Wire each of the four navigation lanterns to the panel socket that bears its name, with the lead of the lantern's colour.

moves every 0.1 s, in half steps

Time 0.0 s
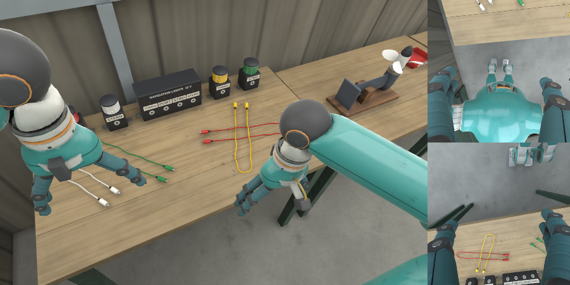C552 R533625313500600501404500471126t500425646i512574647m488574647e592584271 L450593299501600499596499529126t500575645i512426647m488426647e397572264

hold
R500492498e504502509 L500492498
R500476498502500500500e509496516 L501476496502500500500e502474490
R500460498e509478512 L501460496e505458487
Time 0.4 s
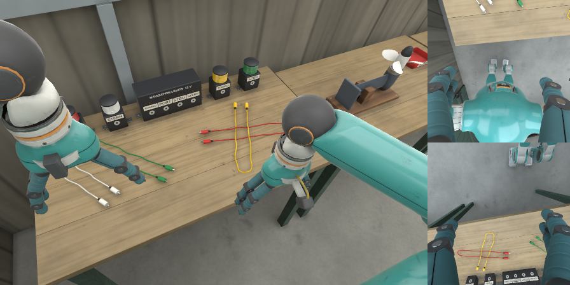C552 R533621313500600502404500471126t500425646i512574647m488574647e593584273 L451589299501600500596499529126t500575645i512426647m488426647e397569263

R500454498e503462505 L501452496e507454489
R500458500e500456500 L500458500e505458495
R500470502e500458498 L499472504e500464498
R499490504498500500500e500476502 L498490508498500500500
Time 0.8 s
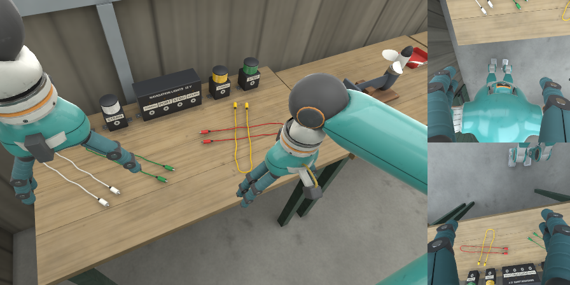C552 R533612313500600502404500471126t500425646i512574647m488574647e594575273 L451581299501600500596499529126t500575645i512426647m488426647e398560261

Re499496504 L499504506
R500504502
hold
hold
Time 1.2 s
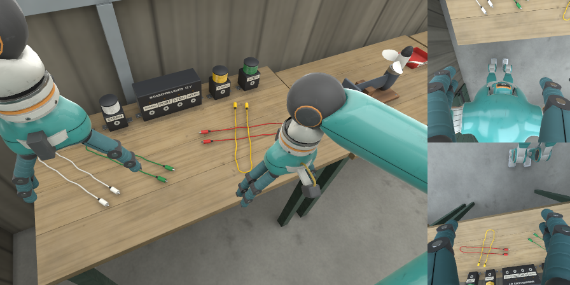C552 R533613313500600501404500471126t500425646i512574647m488574647e593575274 L451582300501600499596499529126t500575645i512426647m488426647e398560261

hold
hold
hold
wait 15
Rt500502500i500498500m500498500 L495524497500494500500t500497500i500503500m500503500
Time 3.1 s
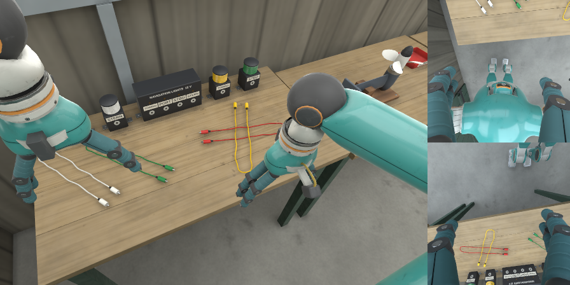C552 R533613313500600501404500471126t500425646i512574647m488574647e593575273 L451582299501600500596499529126t500575645i512426647m488426647e398560261

Rt500511500i500489500m500489500 L489550493500486500500t500489500i500511500m500511500
Rt500512500i500488500m500488500 L483570492500480500500t500488500i500512500m500512500
Rt500511499i500489499m500489499 L480582489500478500500t500489500i500511500m500511500
Rt500508499i500490499m500490499 L478592487500476500500t500492500i500511500m500511500
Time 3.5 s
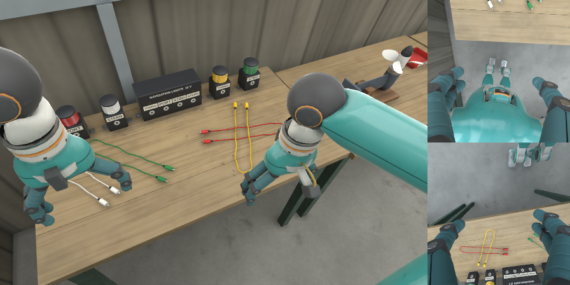C552 R533613313500600501404500471105t500438646i512560647m488560647e593575273 L447599297500600500590500544106t500562646i512439647m488439647e389564260

Rt500506500i500489500m500489500 L478602487500472500500t500494500i500511500m500511500e449526488
Rt500506500i500488500m500488500 L478606487500470500500t500495500i500511500m500511500e454524487
Rt500506500i500487499m500487499 L476608486500470500500t500494500i500511500m500511500e459526490
Rt500507500i500488495m500488495 L476608486500470500500t500493500i500511496m500511496e463530493
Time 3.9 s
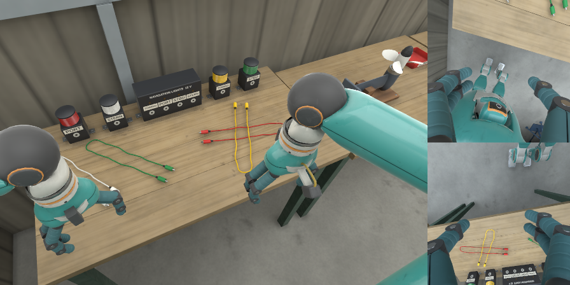C552 R533613313500600501404500471084t500445646i512546646m488546646e593575273 L442623294500600500578500563086t500555646i512452647m488452647e379570258

Rt500508500i500488489m500488489 L476606486500472500500t500492500i500511492m500511492e466530496
Rt500508500i500487485m500487485 L478604487500472500500t500492500i500512486m500512486e471528499
Rt500509497i500489489m500489489 L480598487500472498500t500491497i500512487m500512487e475528500
Rt500509493i500489494m500489494 L480588489500476500500t500491493i500511491m500511491
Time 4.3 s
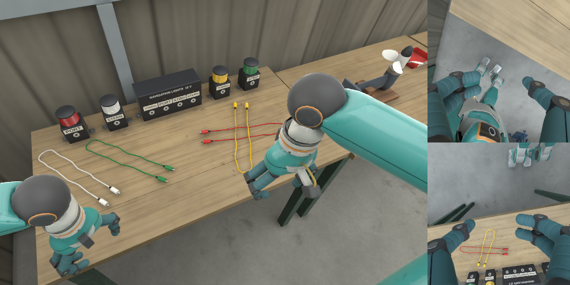C552 R533613313500600501404500471061t500454645i512532633m488532633e593575273 L438643292500600500564500577063t500547646i512467634m488467634e372576258

Rt500510489i500490498m500490498 L484574490500480500500t500491490i500510496m500510496
Rt500512486i500494499m500494499 L487558493500484500500t500490487i500506499m500506499
Rt500511490i500494500m500494500 L491542494500488500500t500489490i500505500m500505500
Rt500509494i500495500m500495500 L495522497t500491493i500505500m500505500
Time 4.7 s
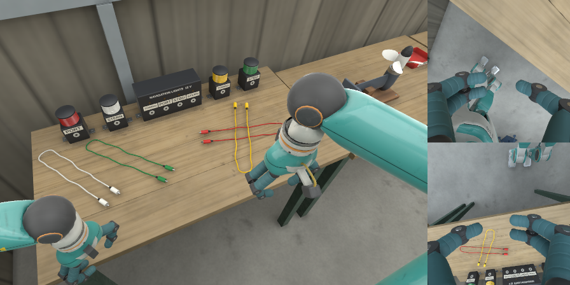C552 R533613313500600501404500471036t500470630i512522631m488522631e593575273 L435657290500600500553500585038t500532631i512476631m488476631e370581259

Rt500506499 L498506500500498500500t500493497i500505500m500505500
Rt500505500 Lt500495499i500504500m500504500
Rt500507500 Lt500495500
Rt500506499i500498499m500498499 Li500501499m500501499
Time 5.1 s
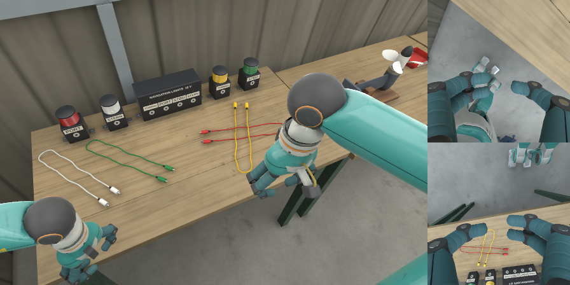C552 R533613313500600501404500471025t500477630i512519631m488519631e593575273 L435657290500600500553500585027t500525629i512481631m488481631e369582259

Rt500504500i500500499m500500499 Li500501500m500501500 B501499500
Rt500503498i500496498m500496498 Lt500499499i500502499m500502499 B504496501
Rt500501500i500501500m500501500 Lt500493497i500506498m500506498 B509492502
Ri500501501m500501501 Lt500498500i500501500m500501500 B514488504
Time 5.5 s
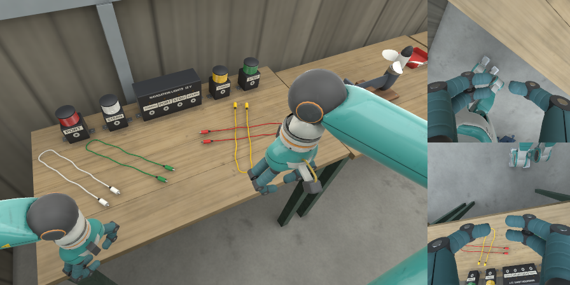C552 R534613316500600501404500471020t500480629i512517630m488517630e594575276 L436657292500600500552500585020t500521628i512484629m488484629e370582261

Lt500494499i500503499m500503499 B519484505
L501502502t500500501i500497501m500497501 B523479506
Lt500500501i500497501m500497501 B528476507
B531473508
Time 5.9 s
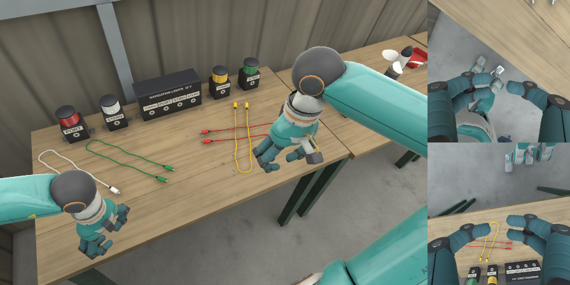C552 R538613331500600501405500469022t500480629i512519631m488519631e599575290 L440657305500600500551500586020t500519629i512482630m488482630e375582271

B534470509
B537468510
B539466511
B541464511
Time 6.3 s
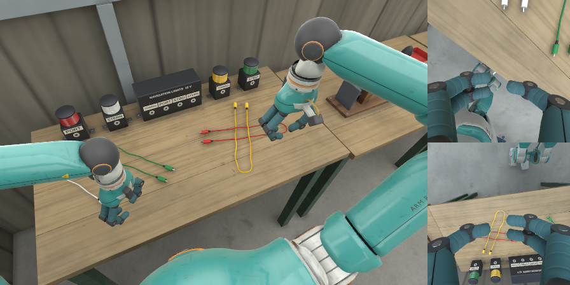C552 R543613353500600501406500466022t500480629i512519631m488519631e605575313 L447657324500600500548500588022t500520629i512481630m488481630e382582287

B542464511
B542464511
B541464511
B541464511
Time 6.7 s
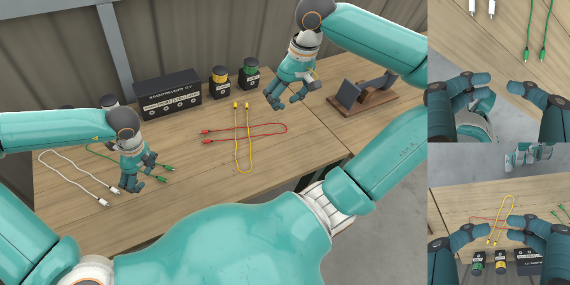C552 R549613377500600501407500463022t500480629i512519631m488519631e611575340 L453657345500600500545500589022t500520629i512481630m488481630e390582306

B539465510
B537467510
B535470509
B532473508
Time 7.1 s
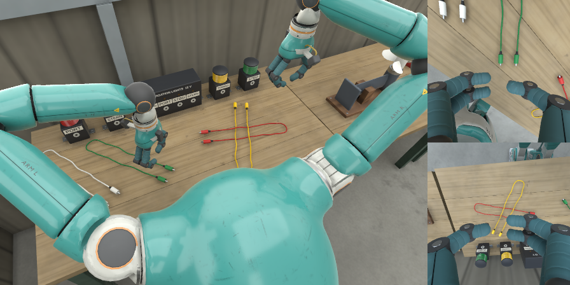C552 R553613399500600501408500460022t500480629i512519631m488519631e617575364 L458657364500600500542500591022t500520629i512481630m488481630e396582324

B528475507
B524478507
B520483506
B515487504
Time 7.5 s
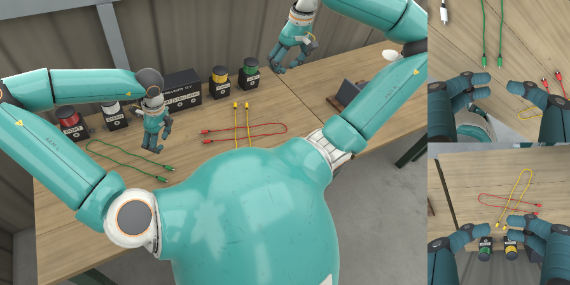C552 R555613413500600501409500458022t500480629i512519631m488519631e620575380 L461657376500600500540500591022t500520629i512481630m488481630e400582335

B510491502
B505495501
hold
hold
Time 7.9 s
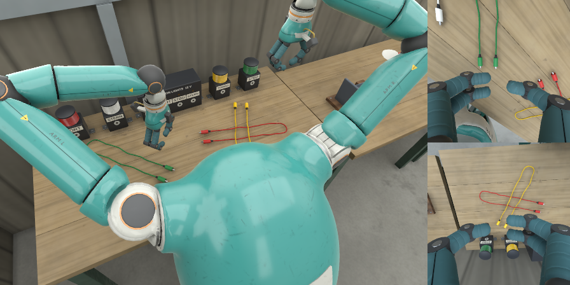C552 R556613415500600501409500458022t500480629i512519631m488519631e621575384 L461657378500600500540500592022t500520629i512481630m488481630e401582338

hold
hold
hold
hold
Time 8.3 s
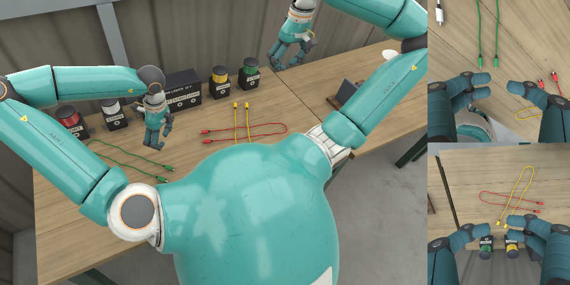C552 R555613415500600501409500458022t500480629i512519631m488519631e621575384 L461657378500600500540500592022t500520629i512481630m488481630e401582338

hold
L499520497
L500542496
L500560494
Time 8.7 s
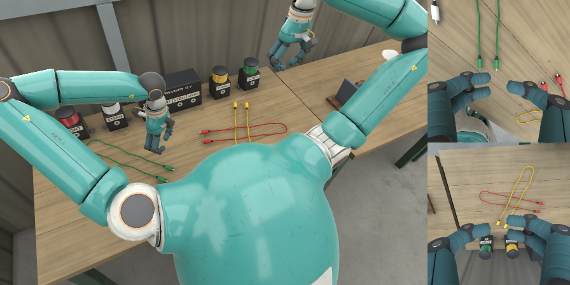C552 R555613415500600501409500458022t500480629i512519631m488519631e621575384 L461663377500600500540500592022t500520629i512481630m488481630e400584340

L500566494
L500566494501498498500
L500560494e500520517
L500548494e502516516
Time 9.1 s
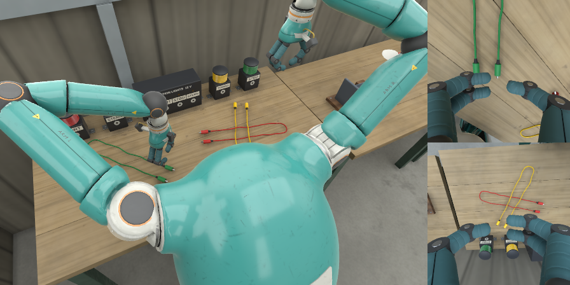C552 R555613415500600501409500458022t500480629i512519631m488519631e621575384 L461677376500600500539500592022t500520629i512481630m488481630e400590344

L500536496
L499520497
hold
hold
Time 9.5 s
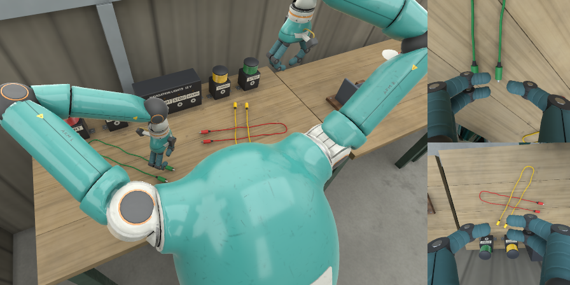C552 R555613415500600501409500458022t500480629i512519631m488519631e621575384 L461681375500600500539500592022t500520629i512481630m488481630e400592346

L500516500
L499532502
L500540504
L501542503
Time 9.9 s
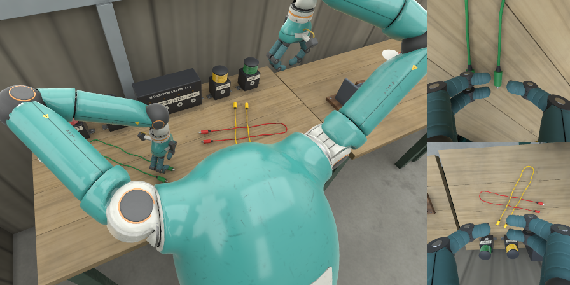C552 R555613415500600501409500458022t500480629i512519631m488519631e621575384 L461688376500600500539500592022t500520629i512481630m488481630e400596349

L500538500
L500530500
L501520503
L502514505e508504512
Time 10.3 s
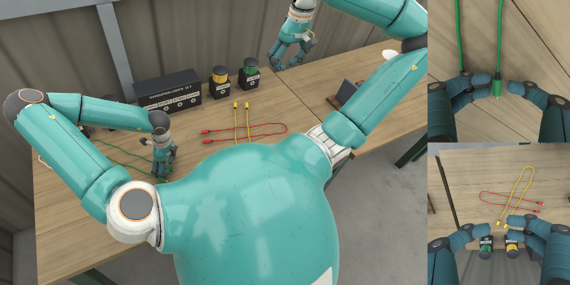C552 R555613415500600501409500458022t500480629i512519631m488519631e621575384 L461694376500600500539500592022t500520629i512481630m488481630e400600351

L502512505
L501512503
hold
hold
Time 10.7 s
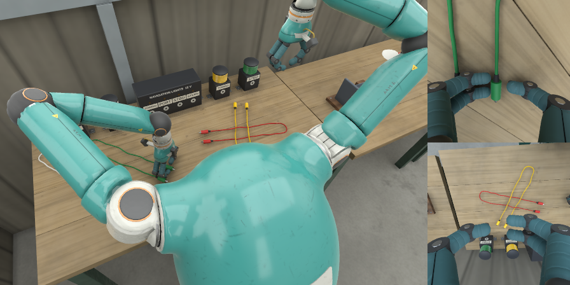C552 R555613415500600501409500458022t500480629i512519631m488519631e621575384 L461696377500600500539500592022t500520629i512481630m488481630e401601353

hold
Lt500498501i500501501m500501501
Lt500494500i500504500m500504500
hold
Li500505500m500505500
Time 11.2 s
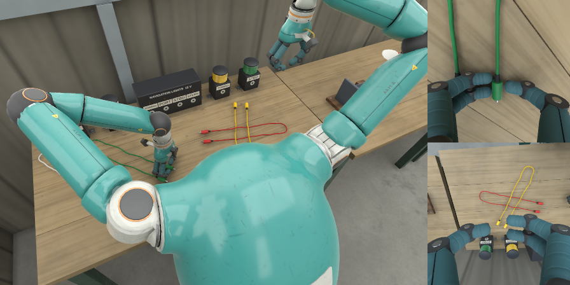C552 R555613415500600501409500458022t500480629i512519631m488519631e621575384 L461696377500600500539500592015t500516629i512484630m488484630e401601353

L500502500t500497500i500505500m500505500
Lt500501500
Lt500503500i500502500m500499500
Lt500499498i500501499m500502499
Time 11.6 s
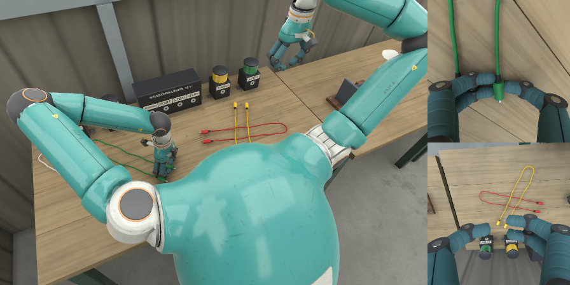C552 R555613415500600501409500458022t500480629i512519631m488519631e621575384 L461696377500600500539500592011t500515629i512487630m488487630e401601353

Lt500493496i500504498m500504498
Lt500489494i500506496m500508496
hold
L500490500500496500500t500492496i500508496m500508496
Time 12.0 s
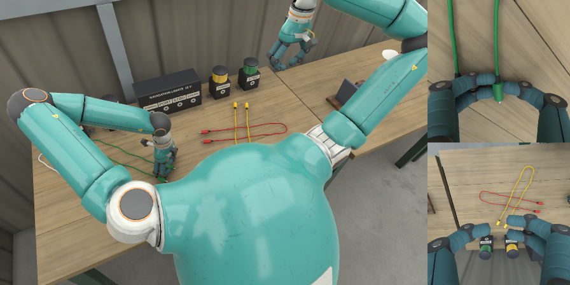C552 R555613415500600501409500458022t500480629i512519631m488519631e621575384 L461696377500600500539500592008t500513628i512488629m488487630e401601353

L500476500500492500500t500492496i500508497
L500464500500478500500
L499458502500460500500m500509497
L504456512498442499500e502468488
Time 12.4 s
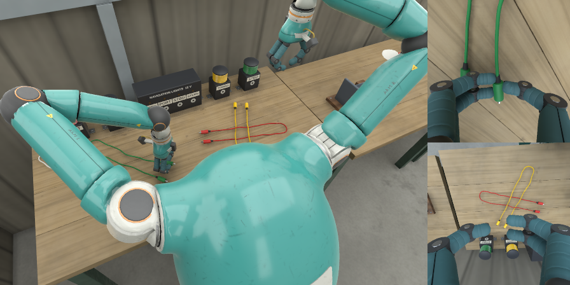C552 R555613415500600501409500458022t500480629i512519631m488519631e621575384 L461689377500600500522500597008t500513628i512488630m488487630e400597350

L511454528499428497500e515470499
L517466543501422498500e521478512
L521480557501418498500t500491495i500508496m500509495e530486527
L525494563501416498500
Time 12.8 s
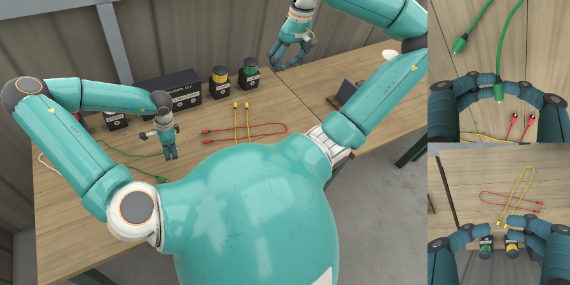C552 R555613415500600501409500458022t500480629i512519631m488519631e621575384 L465682386502600500465500594008t500513628i512489630m488488630e405592352

L526496566501414498500
L527498564501414498500
L525498563503416499500
L525498563503416499500e547492533
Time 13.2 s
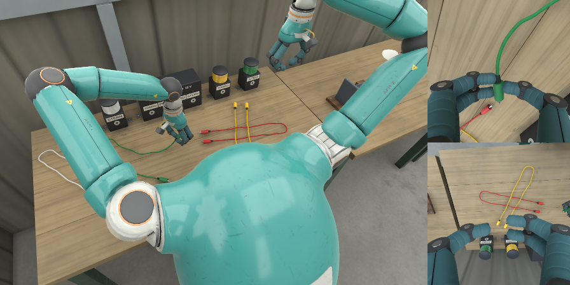C552 R555613415500600501409500458022t500480629i512519631m488519631e621575384 L470681400502600502415500553008t500513628i512489630m488488630e413592361

L526498566503416499500
L526498566502416501500
L522500564502416501500
L516506569504422501500
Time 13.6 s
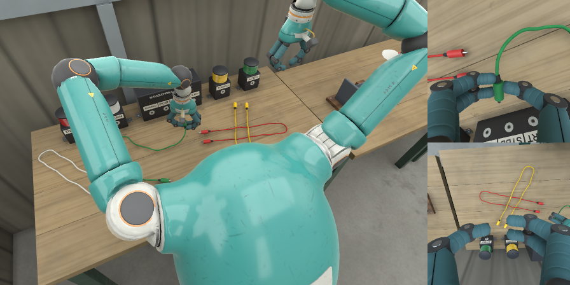C552 R555613415500600501409500458022t500480629i512519631m488519631e621575384 L476681415499600503400500492008t500513628i512489630m488488630e425592368

L508512572504430501500
L498520570503454499500
L488528568503482499500
L484532558
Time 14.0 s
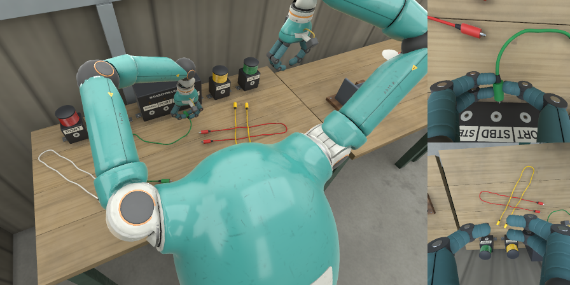C552 R555613415500600501409500458022t500480629i512519631m488519631e621575384 L475685430498600504410500457008t500513628i512489630m488488630e433598375

L483526545
L487516527
hold
hold
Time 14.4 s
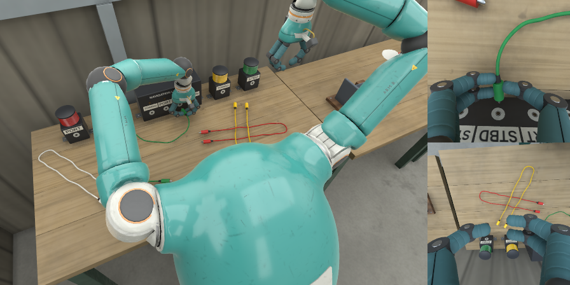C552 R555613415500600501409500458022t500480629i512519631m488519631e621575384 L473689437498600504409500458008t500513628i512489630m488488630e435604377

hold
L499498504500502500500
L495498507500506500500
L495498509500508500500
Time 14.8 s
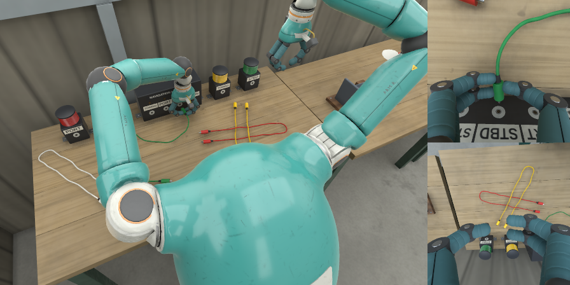C552 R555613415500600501409500458022t500480629i512519631m488519631e621575384 L472688437498600505409500460008t500513628i512489630m488488630e435604377

L495498509500508500500
L496498509500508500500
L494498510502508501500
L494498510502508501500
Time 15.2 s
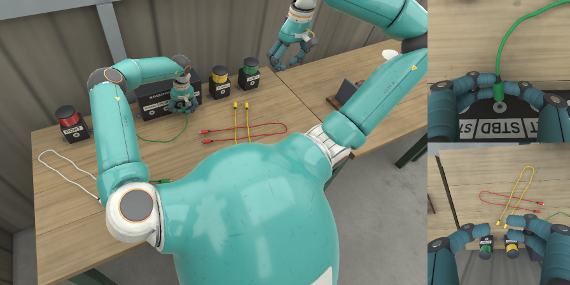C552 R555613415500600501409500458022t500480629i512519631m488519631e621575384 L471688439498600505406500465008t500513628i512489630m488488630e435605377

L494498510
L496500509
L496500509
L496498509
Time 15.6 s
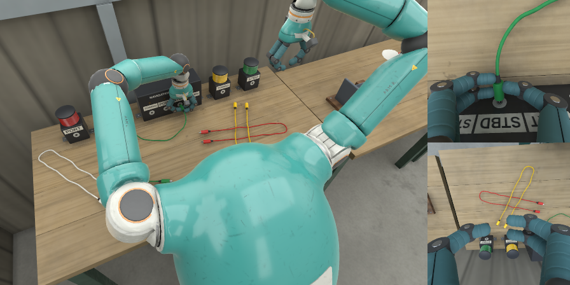C552 R555613415500600501409500458022t500480629i512519631m488519631e621575384 L470688441498600505406500467008t500513628i512489630m488488630e435606378

L496496511
L495498513
L492498514
L492498516
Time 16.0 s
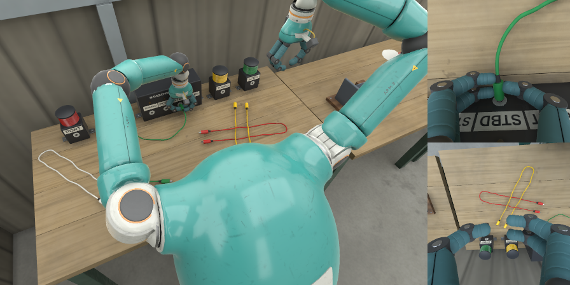C552 R555613415500600501409500458022t500480629i512519631m488519631e621575384 L469688442498600505405500467008t500513628i512488630m488488630e436607378

L491498518
L490496520
L490496520
hold
